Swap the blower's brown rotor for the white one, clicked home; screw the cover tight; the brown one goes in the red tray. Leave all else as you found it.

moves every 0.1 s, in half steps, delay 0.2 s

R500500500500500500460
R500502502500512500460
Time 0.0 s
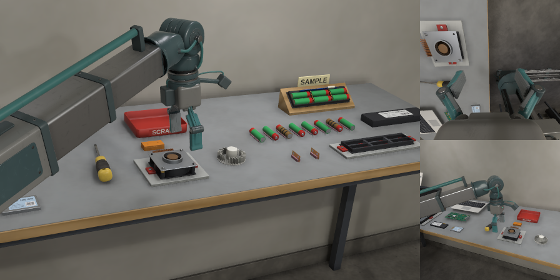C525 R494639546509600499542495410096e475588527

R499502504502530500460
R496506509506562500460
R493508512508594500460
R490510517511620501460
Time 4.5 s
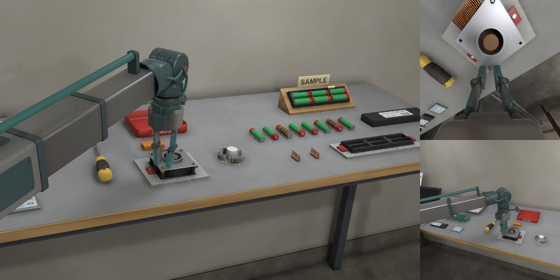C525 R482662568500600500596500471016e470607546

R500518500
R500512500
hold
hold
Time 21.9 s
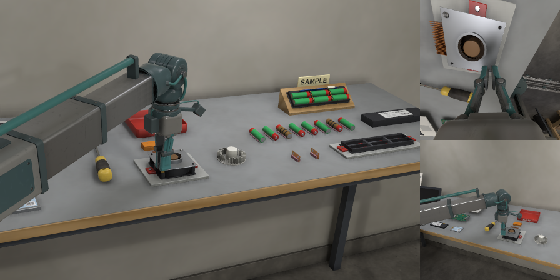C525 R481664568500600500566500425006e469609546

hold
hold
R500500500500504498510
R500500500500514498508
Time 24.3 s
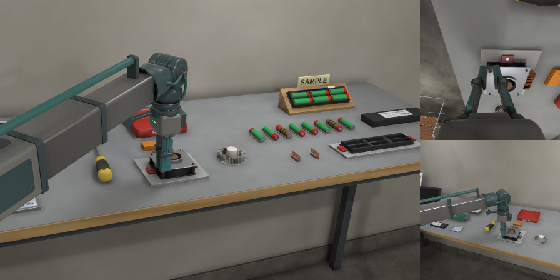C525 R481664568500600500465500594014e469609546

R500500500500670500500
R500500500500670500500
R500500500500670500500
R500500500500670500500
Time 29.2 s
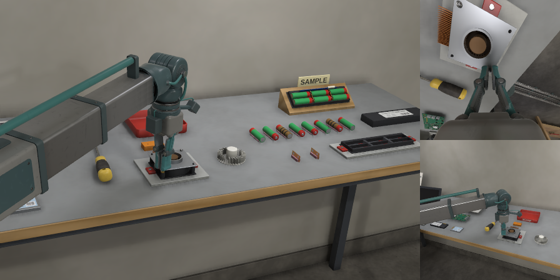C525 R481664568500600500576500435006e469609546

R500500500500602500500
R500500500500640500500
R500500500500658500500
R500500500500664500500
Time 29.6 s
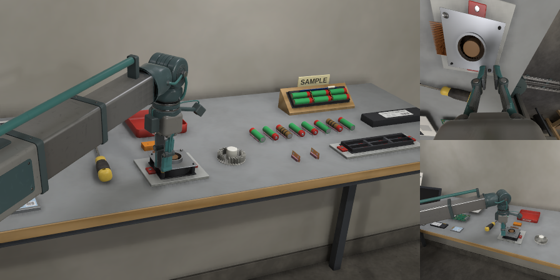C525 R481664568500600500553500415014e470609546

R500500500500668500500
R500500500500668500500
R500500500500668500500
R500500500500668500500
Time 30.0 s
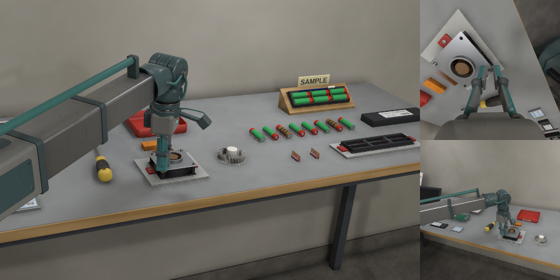C525 R481664568500600500470500405014e469609546

R500500500500668500500
R500500500500670500500
R500500500500670500500
R500500500500670500500
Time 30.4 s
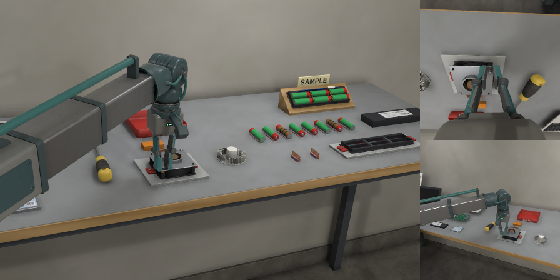C525 R481664568500600500407500464014e469609546

R500500500500660500500
R500500500500618500500
R500500500500570500500
hold
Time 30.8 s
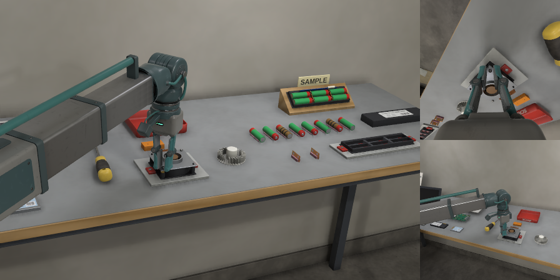C525 R481664568500600500412500548014e469609546

hold
hold
hold
R500500500500498500486
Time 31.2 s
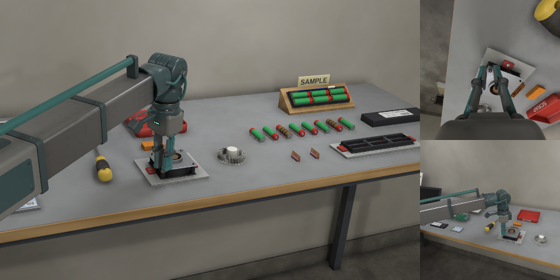C525 R481664568500600500424500565014e469609546

R500500500500486500500
R500500500500446500500
R500500500500398500500
R500500500500360500500
R500500500500342500500
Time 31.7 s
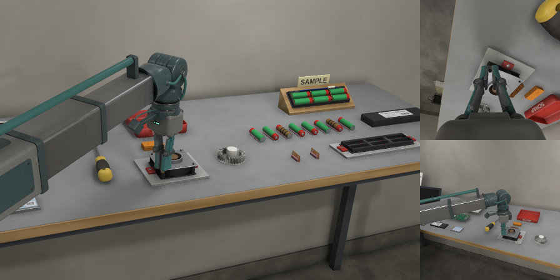C525 R481664568500600500420500560007e469609546

R500500500500334500500
R500500500500332500500
R500500500500332500500
R500500500500332500500
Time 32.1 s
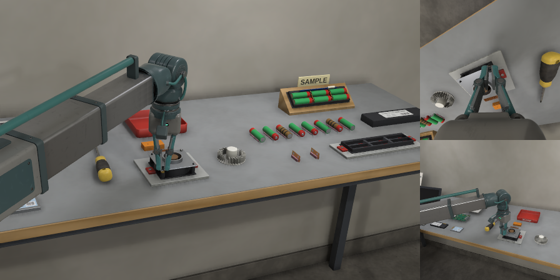C525 R481664568500600500401500488006e469609546

R500500500500332500500
R500500500500332500500
R500500500500332500500
R500500500500330500500
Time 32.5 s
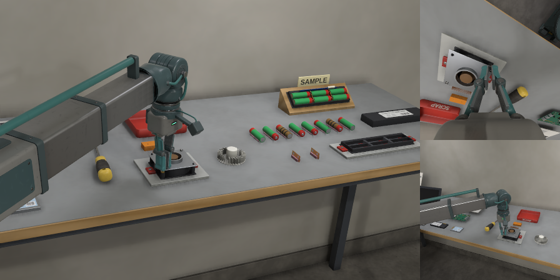C525 R481664568500600500447500415006e470609546

R500500498500330498500
R500500498500338500500
R500496500500380500500
R500494500
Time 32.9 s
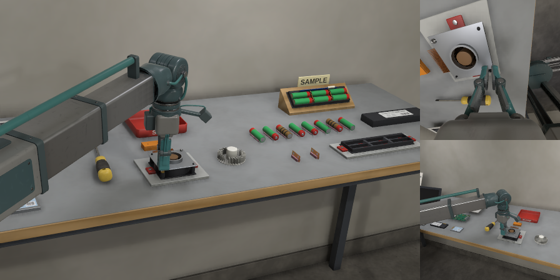C525 R481664568500600500533500406006e470609546

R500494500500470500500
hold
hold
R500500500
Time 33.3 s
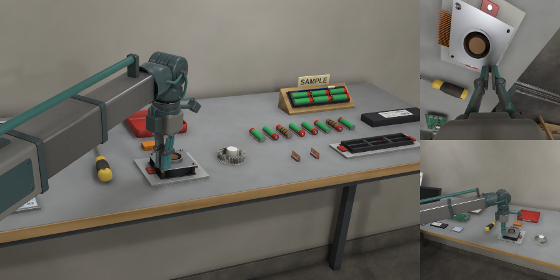C525 R481664568500600500575500434006e469609546

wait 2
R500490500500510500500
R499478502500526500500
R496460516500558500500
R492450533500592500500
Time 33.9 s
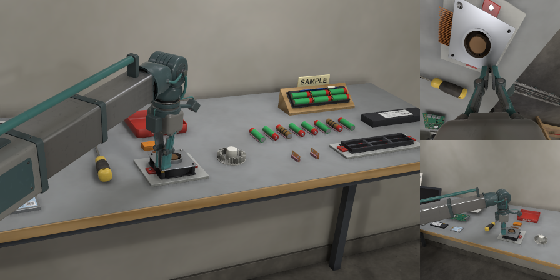C525 R481663568500600500576500434006e469608546

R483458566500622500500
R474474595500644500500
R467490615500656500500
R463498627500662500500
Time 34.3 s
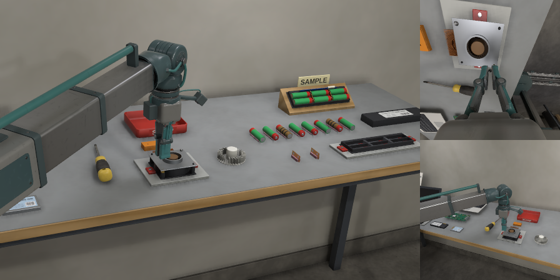C525 R480657571500600500544500410007e469603550

R464500628500664500500
R464500628500664500500
R465504624500664500500
R467512615502662500500
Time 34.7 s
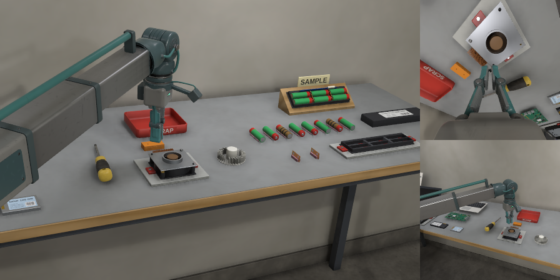C525 R475656590500600500464500407006e465602567

R475536589502654500500
R483558558502638500500
R493562529500608500500
R497554511500576500500
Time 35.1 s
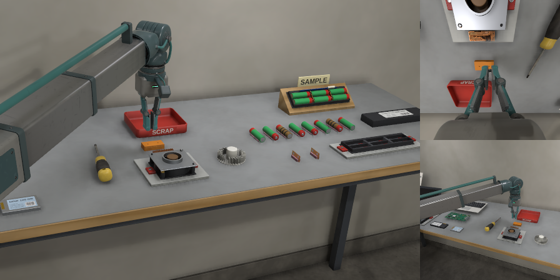C525 R470657608500600500406500466006e461603585

R499532504500544500500
hold
hold
hold
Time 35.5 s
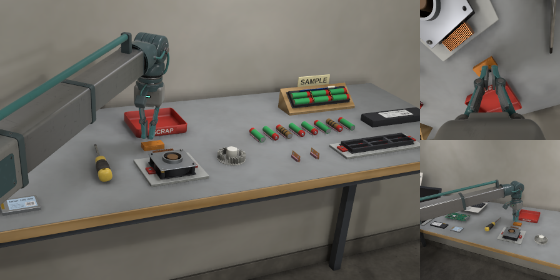C525 R469666611500600500401500515006e460610588

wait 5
R500502498
R499504496
R499508496
R500512498
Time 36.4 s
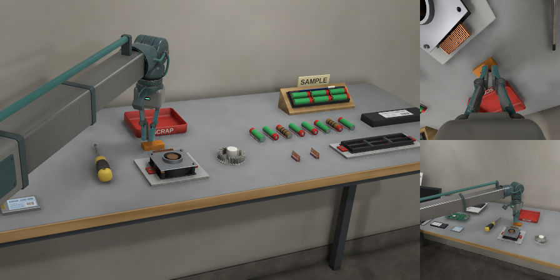C525 R469667611500600500402500518006e460611588

R500514500
R500514500
hold
hold
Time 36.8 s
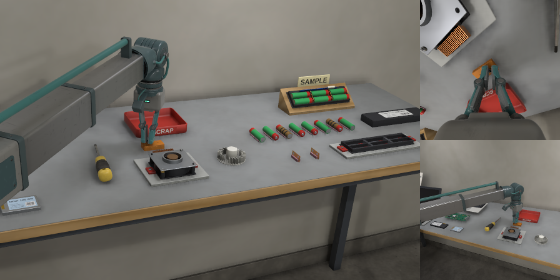C525 R469668611500600500402500518006e460612588

hold
hold
R500500500500500500510
hold
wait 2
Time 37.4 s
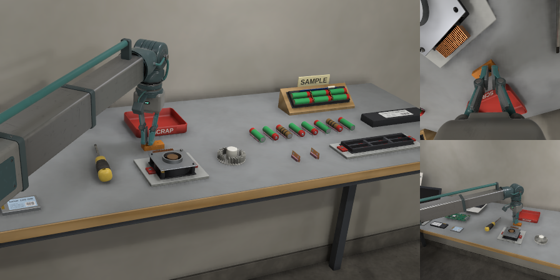C525 R469669611500600500402500518006e460613588

hold
hold
R500494500
R500484500
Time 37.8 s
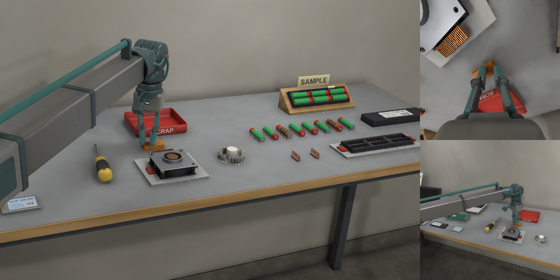C525 R469669611500600500402500518016e460613588

R501462498500508500500
R505438497500520500500
R514434488500550500500
R526450481500588500500
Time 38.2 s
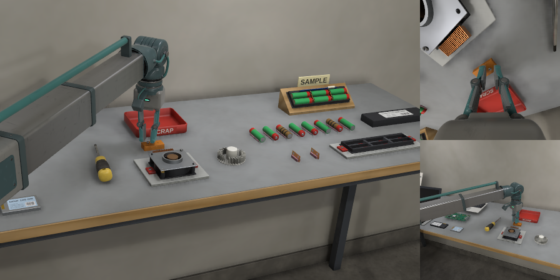C525 R469667611500600500402500519016e460612588

R534474473500622500500
R541490467500644500500
R543498465500652500500
R545500464500656500500
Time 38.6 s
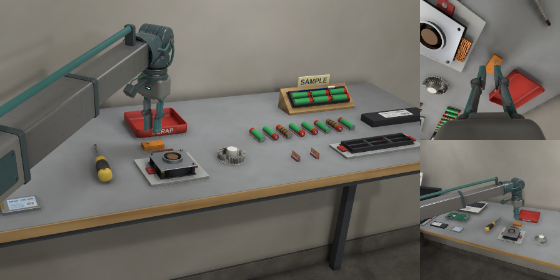C525 R473659608500600500420500560016e463604586

R543500465500656500500
R545500466500658500500
R543500467500658500500
R543500467500658500500
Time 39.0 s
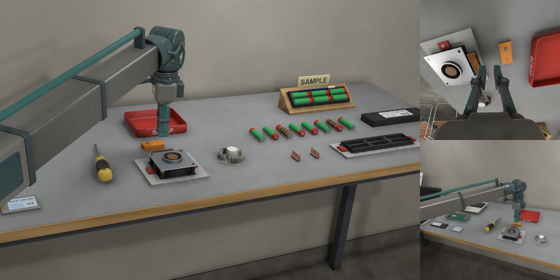C525 R480658603500600500490500599016e469604581

R543500465500658500500
R545500464500658498500
R539506468500656498500
R531518476500656498500
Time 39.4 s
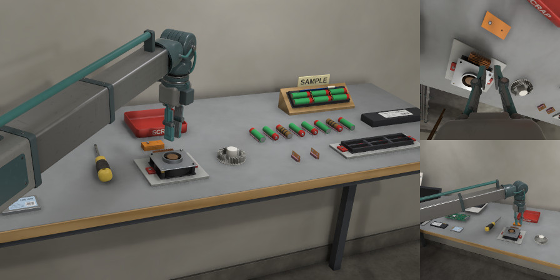C525 R486658597500600500567500574016e475604576

R520526483500644500500
R512532491500622500500
R505528497500590500500
R502524500
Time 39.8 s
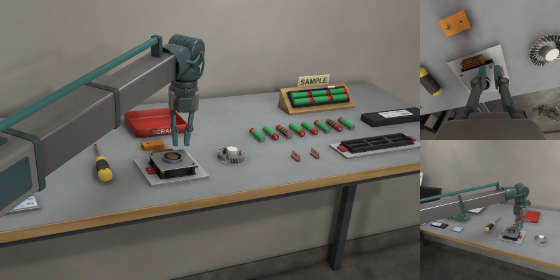C525 R491661594500600500600500503016e479606572

R500516500500526500500
hold
hold
hold
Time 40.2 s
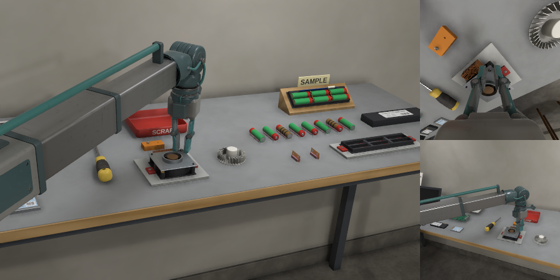C525 R492664593500600500596500473016e480609571

R500504500
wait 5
R498502500500498500492
R498500500500496500492
R498500500500494500492
R498500500500486500500
R500500500500446500493
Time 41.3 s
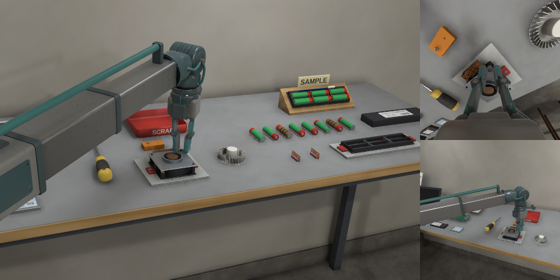C525 R491664593500600500596500473012e480609571

R500500500500400500500
R500500500500360500500
R500500500500342500500
R500498500500334500500
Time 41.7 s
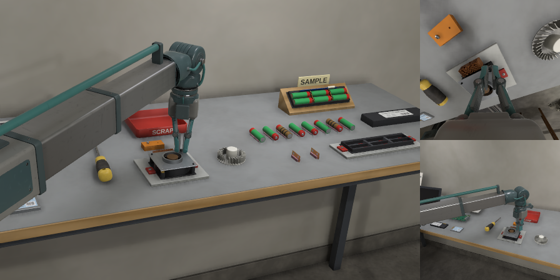C525 R491665593500600500600500503006e480609571

R500498500500330500500
R500498500500330500500
R500498500500330500500
R500498500500330500500
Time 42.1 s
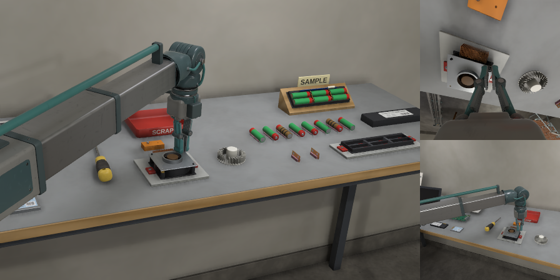C525 R491665593500600500562500578006e480609571

R500498500500328500500
R500498500500328500500
R500498500500330500500
R500500500500330500500
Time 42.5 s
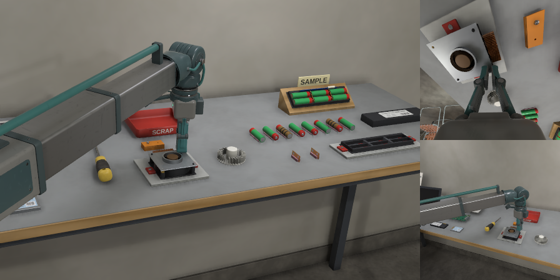C525 R491665593500600500489500599006e480609571

R500500500498330500500
R500500500500330500500
R500498500500330500500
R500498500500330500500
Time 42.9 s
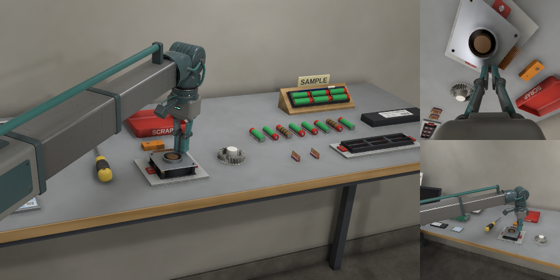C525 R491665593500600500410500543006e480609571

R500500500500330500500
R500500500500330498500
R500500500500330500500
R500500500500330500500
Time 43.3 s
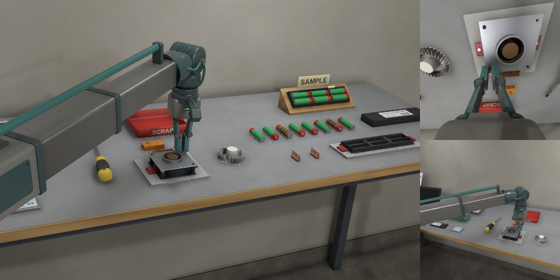C525 R491664593500600500410500456006e480609571

R500500500500330500500
R500500500500330500500
R500500500500330500500
R500500500500330500500
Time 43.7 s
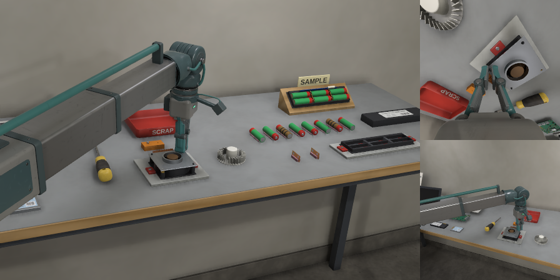C525 R491664593500600500478500402006e480609571

R500500500500338500500
R500500500500380500500
R500500500500428500500
hold
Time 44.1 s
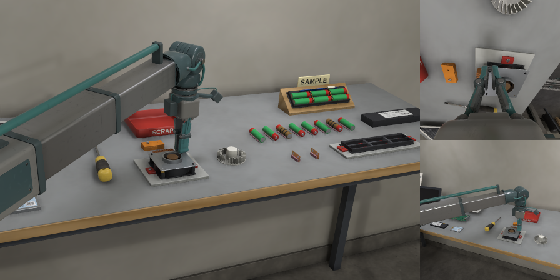C525 R491664593500600500553500415006e480609571

hold
hold
hold
R500500500500502500510
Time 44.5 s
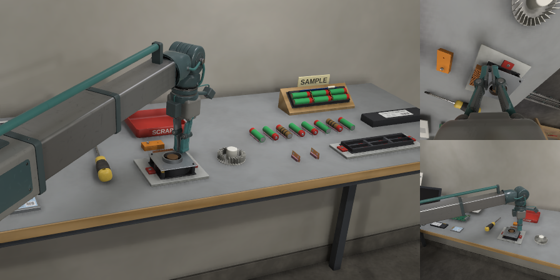C525 R491664593500600500577500436006e480609571

R500500500500514500508
R500500500500556500500
R500500500500602500500
R500500500500640500500
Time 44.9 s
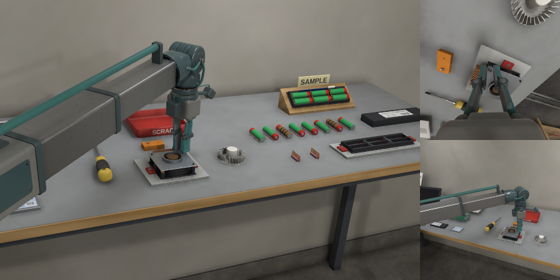C525 R491664593500600500575500434014e480609571

R500500500500658500500
R500500500500666500500
R500500500500670500500
R500500500500670500500
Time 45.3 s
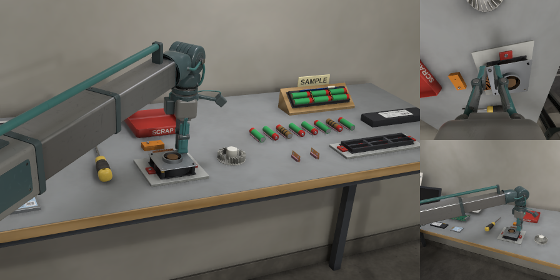C525 R491664593500600500515500401014e480609571

R500500500500670500500
R500500500500670500500
R500500500500670500500
R500500500500670500500
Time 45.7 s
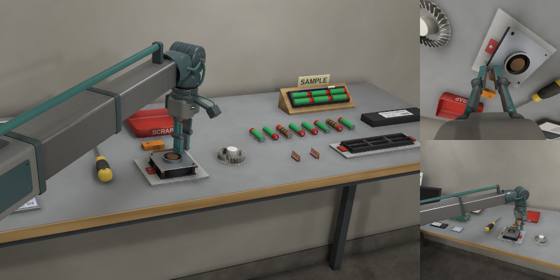C525 R491664593500600500432500427014e480609571

R500500500500670500500
R500500500500670500500
R500500500500670500500
R500500500500670500500
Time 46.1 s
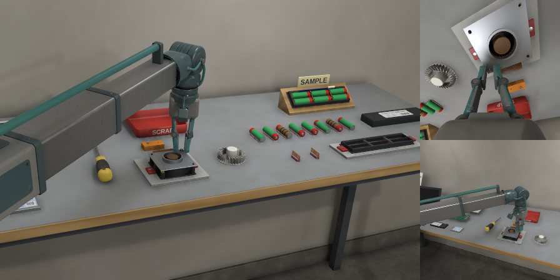C525 R491664593500600500400500508014e480609571

R500500500500670500500
R500500500500670500500
R500500500500670500500
R500500500500670500500
